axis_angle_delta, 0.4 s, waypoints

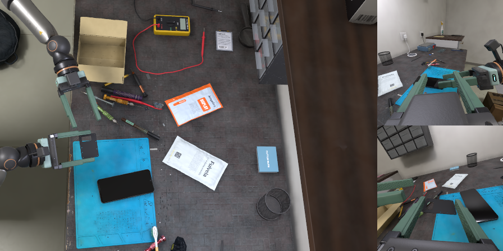R 612 -151 129, 92 27 -27, 15 -91 -38, 69. L 605 -92 185, 36 -91 -20, -92 -38 10, 61. Camera 652 -666 1574, 16 37 -91, 99 -5 16

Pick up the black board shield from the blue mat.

right position: 0.5 0.5 4.5; rotation: 0.93 0.27 0.26 17.5; gripper: 6.7
left position: 0.0 0.1 -0.1
